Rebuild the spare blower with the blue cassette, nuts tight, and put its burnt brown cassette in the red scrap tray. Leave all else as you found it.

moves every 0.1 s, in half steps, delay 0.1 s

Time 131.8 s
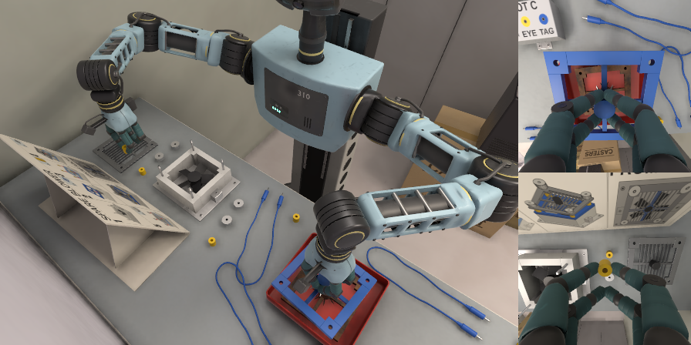C552 R403666406500600500422500563012t519487630i519515631m481506628r481495628e409627481 L521664312501600499429502571000t519506631i519492631m481489631r481511631e594623335

L371500605502494502500e394454487
L371500605502494502500
L371500605
L371500605502496502500
L371500605502496502500
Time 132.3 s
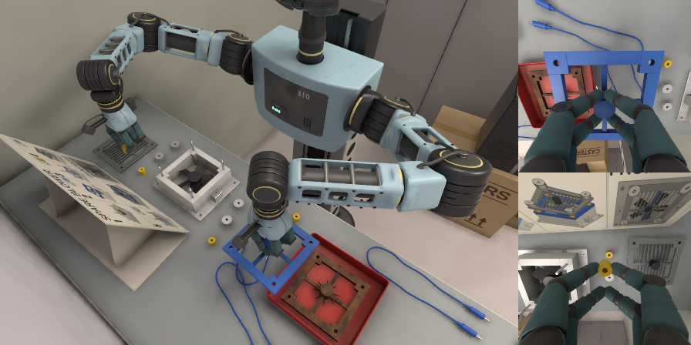C552 R403666406500600500422500563012t519487630i519515631m481506628r481495628e409627481 L494664333501600499427502568000t519506631i519492631m481489631r481511631e573614332

L373500603502494502500e366476527
L371500605e364480539
L371500605500494504500e365486551
L373502605e365496561
L379500599500496504500
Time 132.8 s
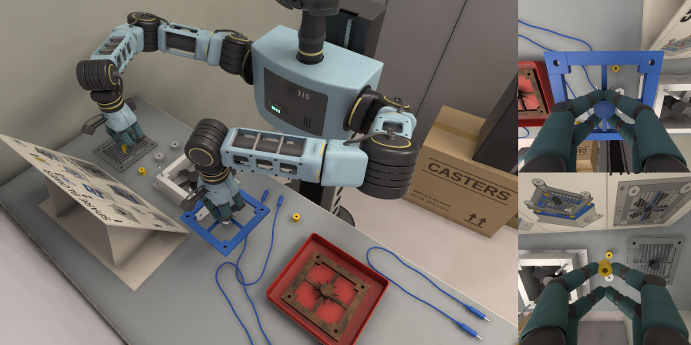C552 R403666407500600500422500563012t519487630i519515631m481506628r481495628e409626481 L468664353501600500425501566000t519506631i519492631m481489631r481511631e546609338

L389500591502496502500
L405500579502494502500
L425502565
L449500547500496504500
L472500526
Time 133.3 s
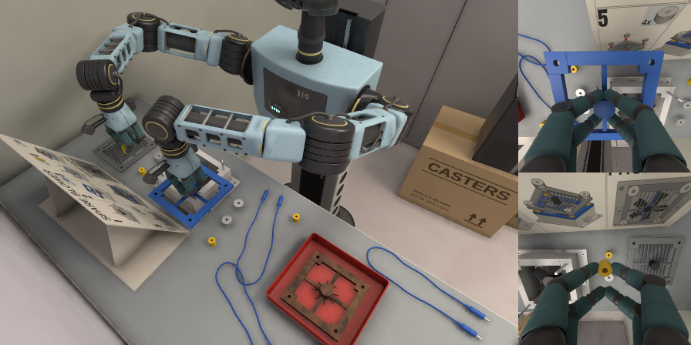C552 R403666407500600500422500563012t519487630i519515631m481506628r481495628e409627481 L447664369502600500423501563000t519506631i519492631m481489631r481511631e523611352

hold
hold
hold
L502498502
B499499500
B493494500
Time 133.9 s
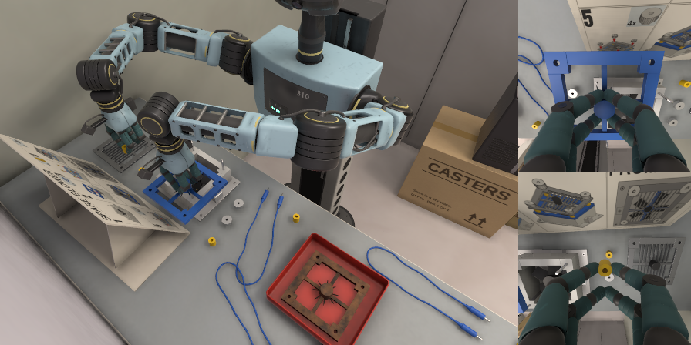C552 R403666407500600500422500563012t519487630i519515631m481506628r481495628e409627481 L445665371500600500422500563000t519506631i519492631m481489631r481511631e520612355

B482484500
B471473500
B465467499
B465468499
L500500500 B471474500
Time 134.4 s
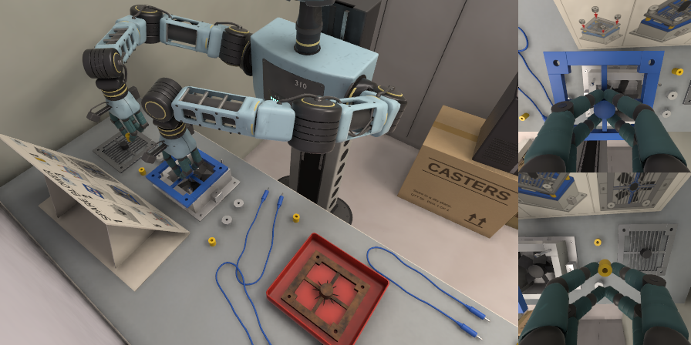C552 R402665421500600500422500563012t519487630i519515631m481506628r481495628e408627496 L444664386500600500422500563000t519506631i519492631m481489631r481511631e519611369

B482484500
hold
hold
hold
hold
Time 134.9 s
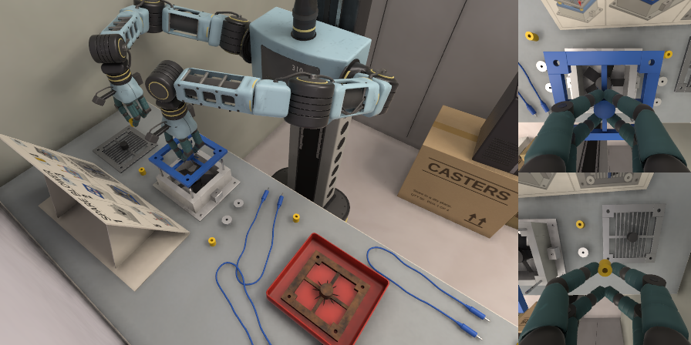C552 R402666432500600500422500563012t519487630i519515631m481506628r481495628e407626506 L443665397500600500422500563000t519506631i519492631m481489631r481511631e518612380

hold
hold
hold
hold
L506504496
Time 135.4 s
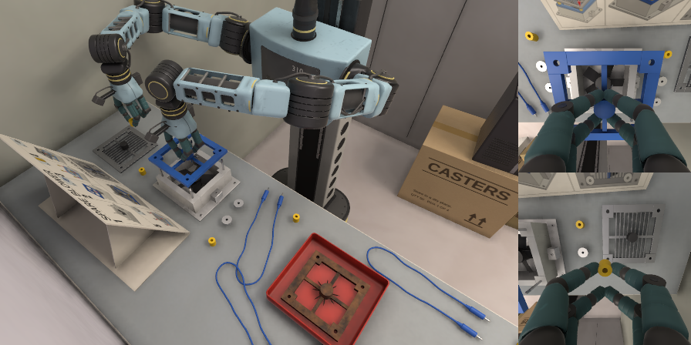C552 R401666433500600500422500563012t519487630i519515631m481506628r481495628e407627507 L443665398500600500422500563000t519506631i519492631m481489631r481511631e518612380

L506508496
L506508496
hold
hold
hold
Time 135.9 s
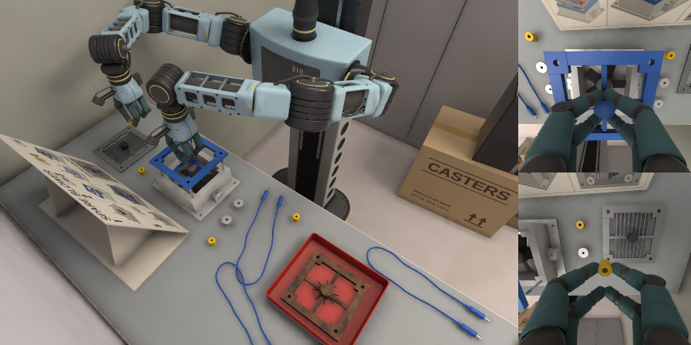C552 R401666432500600500422500563012t519487630i519515631m481506628r481495628e407627507 L443666397500600500422500563000t519506631i519492631m481489631r481511631e518612380

hold
hold
hold
L506498500
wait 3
L504498500
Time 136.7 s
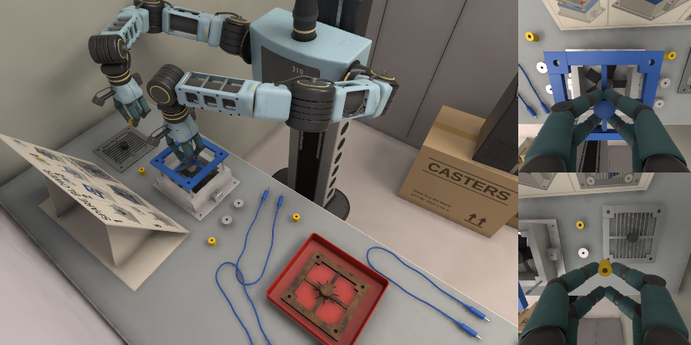C552 R401666432500600500422500563012t519487630i519515631m481506628r481495628e407627507 L444666396500600500422500563000t519506631i519492631m481489631r481511631e519612379

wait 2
L502506500
L500512502
L500516502
L500514502
L502514502
L502516500
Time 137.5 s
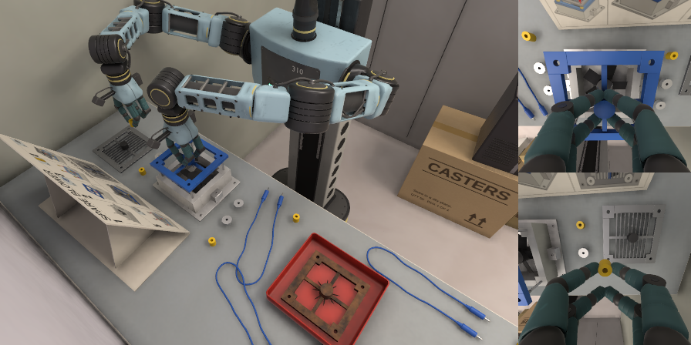C552 R401666432500600500422500563012t519487630i519515631m481506628r481495628e407627507 L443668396500600500422500563000t519506631i519492631m481489631r481511631e518613379

L504526500
L504536500
L504546500
L504548500
L504542500
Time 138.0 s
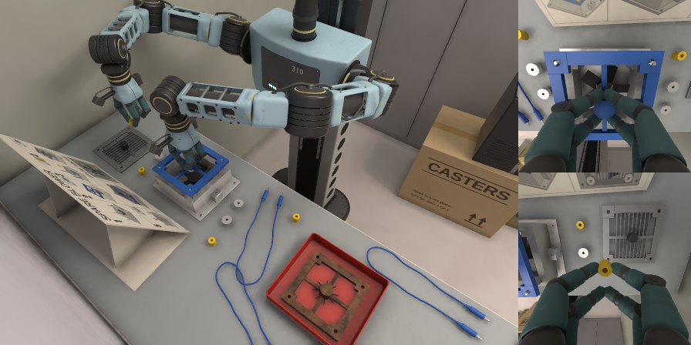C552 R401666432500600500422500563012t519487630i519515631m481506628r481495628e407627507 L443674396500600500422500563000t519506631i519492631m481489631r481511631e518616378

L504530500
L502516500
hold
hold
hold
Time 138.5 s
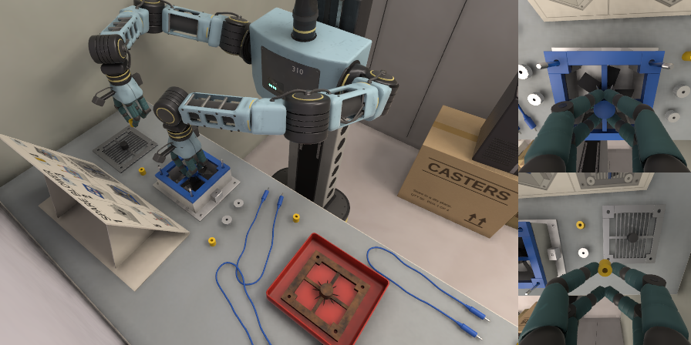C552 R401666432500600500422500563012t519487630i519515631m481506628r481495628e407627507 L443681396500600500422500563000t519506631i519492631m481489631r481511631e517618377

Li500507497m500508497
Lt499504500i500499499m500500499r500500499
Lt499519501i500483501m500485501r500515501
Lt499527500i500473500m500475500r500525500
Lt500529500i500471500m500474500r500526500
Lt500517499i500482499m500483499r500517499
Lm500493499
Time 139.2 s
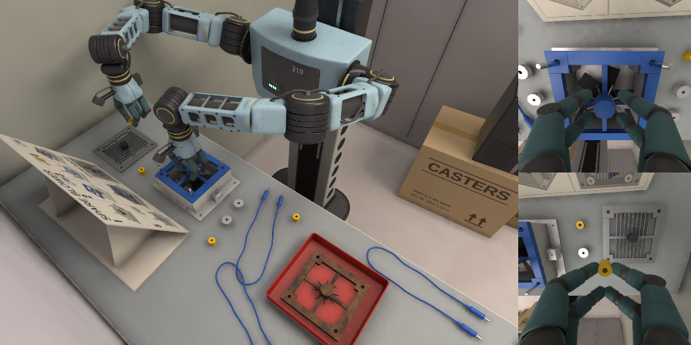C552 R401666432500600500422500563012t519487630i519515631m481506628r481495628e407627507 L443681396500600500422500563042t518530632i519471632m481470632r481529632e517618377

hold
L504498502
L504490502
L504476500
L506454496
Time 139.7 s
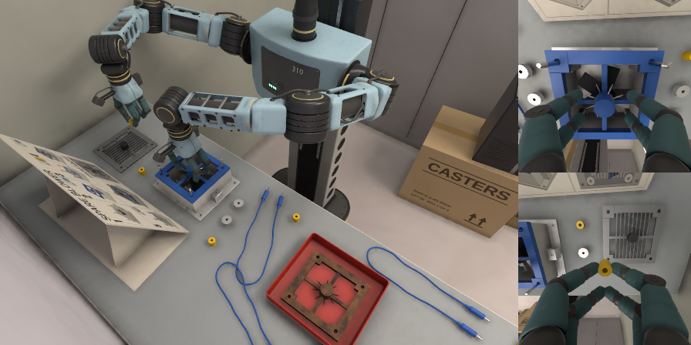C552 R401666432500600500422500563012t519487630i519515631m481506628r481495628e407627507 L443680397500600500422500563058t518537631i519463631m481463631r481537631e517618377

L510436484
L523432454
L537438422
L551456395
L557474379
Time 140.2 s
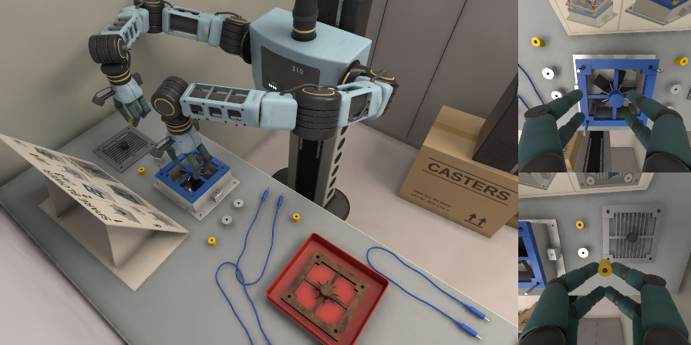C552 R401666433500600500422500563012t519487630i519515631m481506628r481495628e407627507 L447668388500600500422500563058t518537631i519463631m481463631r481537631e521614375

L561490373
L559502373e558506459
R502498502 L557524379
L553546389
L543574412
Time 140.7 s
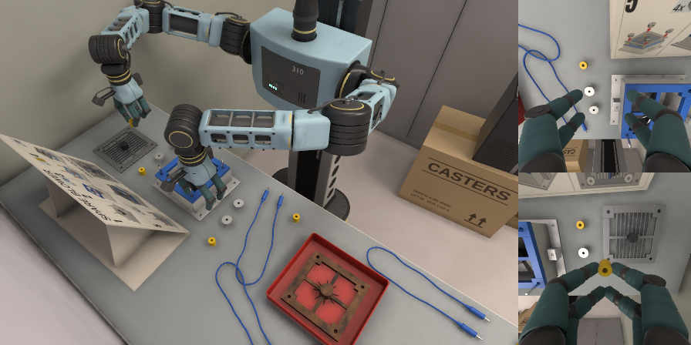C552 R401666432500600500422500563012t519487630i519515631m481506628r481495628e407627507 L458668363500600501422499563058t518537631i519463631m481463631r481537631e534614366

L533592436
L522592462498498500500
L512578482
L506548494
L504524500
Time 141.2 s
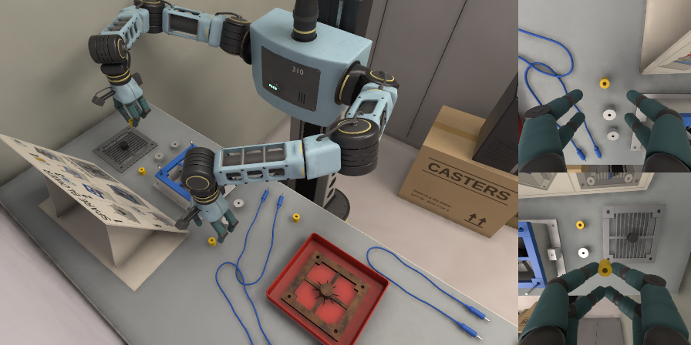C552 R401666432500600500422500563012t519487630i519515631m481506628r481495628e407627507 L463685352500600500422500562058t518537631i519463631m481463631r481537631e539622360

hold
hold
hold
L502516500t500494500i500506500m500506500r500494500
L500532500t500488500i500512500m500512500r500488500
L500544500t500488500i500512500m500512500r500488500
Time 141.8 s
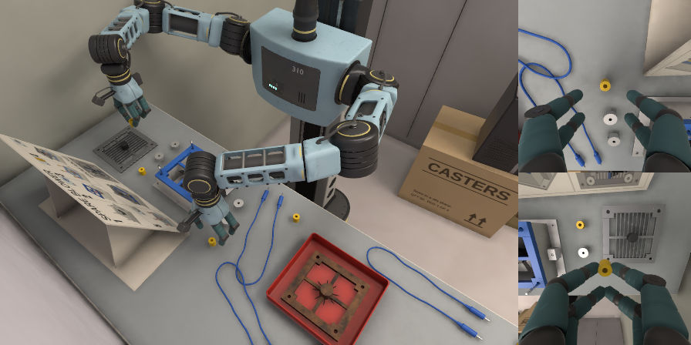C552 R401666432500600500422500563012t519487630i519515631m481506628r481495628e407627507 L463688352500600500422500562057t518536631i519463631m481464631r481537631e539623360

L500546500t500488500i500512500m500512500r500488500
L502540500t500488500i500512500m500512500r500488500
L502530500t500488500i500512500m500512500r500488500
Lt500494500i500508500m500506500r500489500
Lt500495500i500505500m500506500r500495500
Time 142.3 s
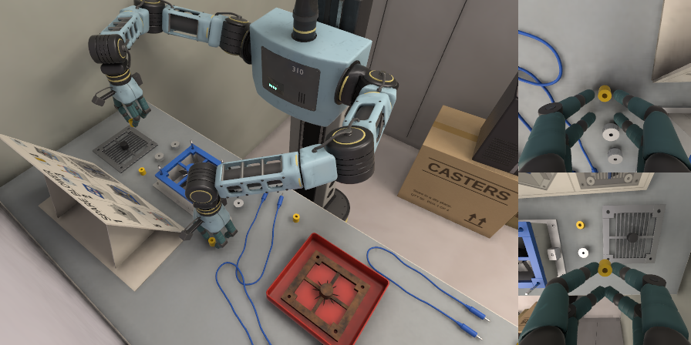C552 R401666432500600500422500563012t519487630i519515631m481506628r481495628e407627507 L462696352500600500422500562021t518517631i519481631m481481631r481519631e538627360

Lt500498499i500502499m500502499r500499499
Lt500494498i500509497m500509497r500494497
Lt500489495i500516493m500515493r500487494
Lt500487494i500520491m500518492r500483492
Lm500513494r500487494
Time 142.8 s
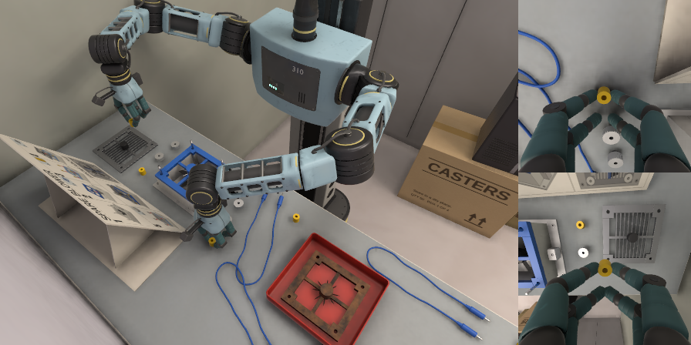C552 R401666433500600500422500563012t519487630i519515631m481506628r481495628e407627507 L462697352500600500422500562013t518514631i519484631m481491629r481510629e538628359

Li500520491
hold
hold
R516498498 L504492500
R532498494 L504482502
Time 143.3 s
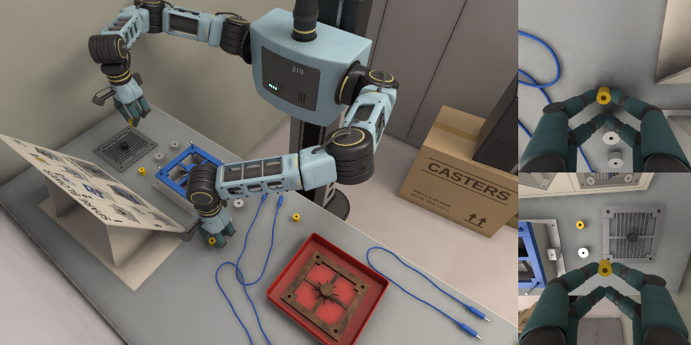C552 R401666432500600500422500563012t519487630i519515631m481506628r481495628e407627507 L462697352500600500422500562012t518513630i519484631m481495627r481507627e538628359

R554498487 L502462502
R570498483 L502440502
R584498479 L500412504
R592500477 L498390510e496454514
R596500477 L490380526e486446522
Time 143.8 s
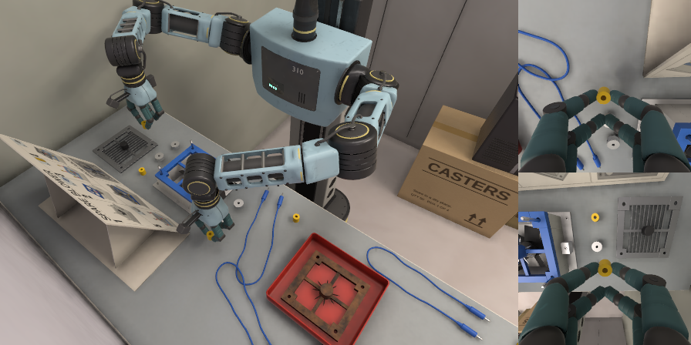C552 R413666429500600500422500563012t519487630i519515631m481506628r481495628e407626505 L462686353500600500422500562012t518513630i519484631m481495627r481507627e539624360

R596500477 L480384544
R598500477 L467408572
R596500477 L455438593
R592502477e507478446 L449470603
R584506479 L451490601
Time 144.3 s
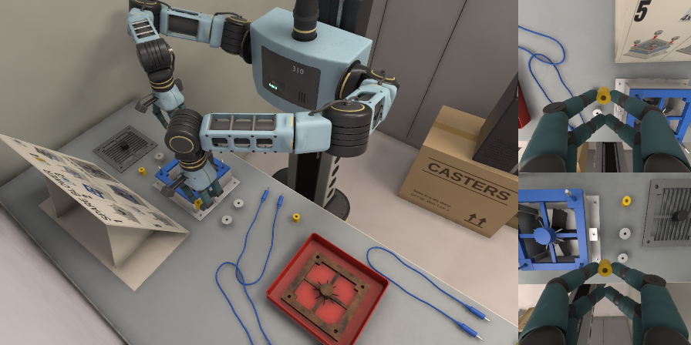C552 R432666424499600500422499563012t519487630i519515631m481506628r481495628e407623497 L456667364500600500422500562012t518513630i519484631m481495627r481507627e534615365

R568510483 L459502584
R552512487 L471508564
R532508494 L482508538
hold
hold
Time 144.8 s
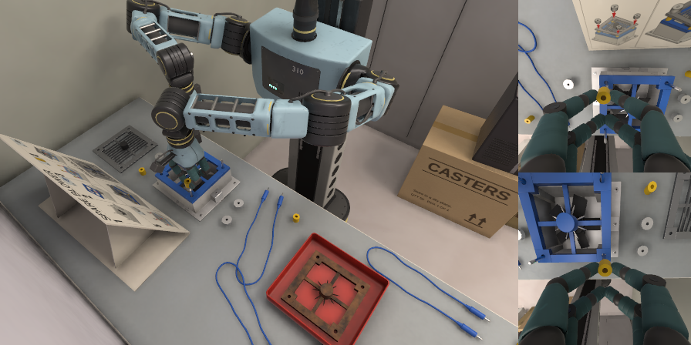C552 R443668421500600500422500563012t519487630i519515631m481506628r481495628e408620489 L449668378500600500422500562012t518513630i519484631m481495627r481507627e525614372

R504500500500498500500 L502500502
hold
hold
Rt500512495
R502504502 L502504502
R502514502 L502516502
